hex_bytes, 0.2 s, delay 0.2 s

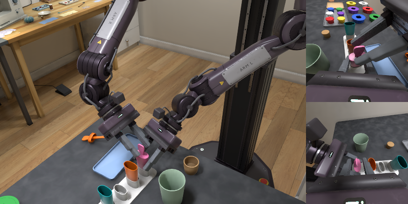R -62 549 534, 60 66 -46, -61 0 -79, 35. L -61 605 533, -63 60 -48, -61 0 79, 41. Camera 660, -3 59 81, 100 5 0

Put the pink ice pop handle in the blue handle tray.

800800800800800800FFC8037FF8018167FE7EEB8C
